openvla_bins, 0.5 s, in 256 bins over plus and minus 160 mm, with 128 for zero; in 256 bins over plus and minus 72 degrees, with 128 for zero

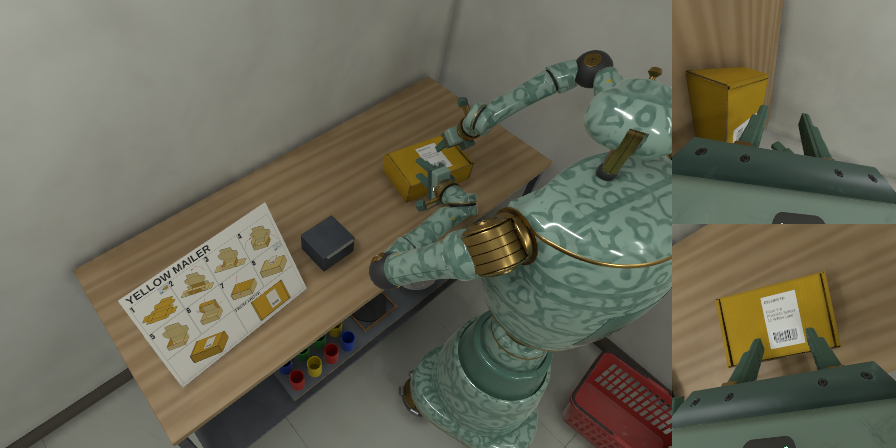R 352 -249 1534, -22 18 96, 90 -34 27, 59. L 253 -165 1467, -41 -54 73, -12 -77 -63, 44. Base. Camera 2057, 1 -60 -80

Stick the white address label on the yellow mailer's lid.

done
